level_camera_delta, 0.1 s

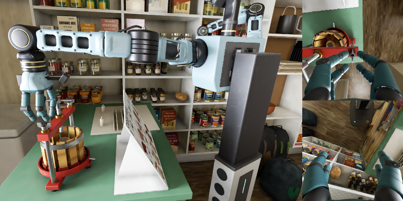R 326 149 1234, 0 100 0, -86 0 -51, 112, tips 19 -66 131, 19 66 131, -19 66 131, -19 -66 131. L -324 222 509, 1 100 0, 6 0 -100, 18, tips 19 17 131, 19 -17 131, -19 -17 131, -19 17 131. Base. Camera 507, 1 31 95, 100 -3 0

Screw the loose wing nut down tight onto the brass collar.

R500500500500500500500 L499500499501497501501t500500499i500500500m500499500r500501500 B500500500
